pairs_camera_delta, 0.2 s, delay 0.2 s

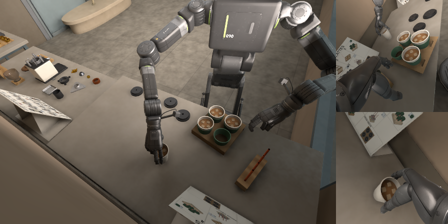R -37 184 833, 9 62 78, -3 78 -62, 95, tips 15 -8 124, 24 102 126, 6 102 125, -10 40 66, -22 39 59. L 425 61 799, 9 62 78, 97 -23 8, 85, tips 15 3 124, 24 -97 125, 6 -97 125, -10 -40 66, -21 -39 59. Base. Camera 847, -9 -62 -78

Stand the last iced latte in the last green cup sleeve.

R: position x=+0 y=+0 z=+0 grip=-15 thumb thumb_x=+0 thumb_y=+7 thumb_z=+0 index index_x=+0 index_y=-10 index_z=+0 middle middle_x=-1 middle_y=-10 middle_z=+0 ring ring_x=+0 ring_y=+0 ring_z=+0 little little_x=+0 little_y=+0 little_z=+0 | L: position x=+0 y=+0 z=+0 grip=+1 thumb thumb_x=+0 thumb_y=+0 thumb_z=+0 index index_x=+0 index_y=+0 index_z=+0 middle middle_x=+0 middle_y=-1 middle_z=+0 ring ring_x=+0 ring_y=+0 ring_z=+0 little little_x=+1 little_y=+0 little_z=-1 | base forward=+0 left=+0 turn_left=+0.0
